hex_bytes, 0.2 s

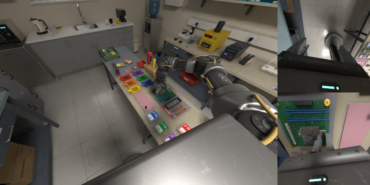R 171 632 542, 0 100 0, -73 0 -68, 15. L -549 263 156, 0 100 0, 92 0 39, 110. Base. Camera 700, 0 77 64, 100 0 0

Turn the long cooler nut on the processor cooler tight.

7F77FD8028027FE80CEB9800800800800800800000800800800
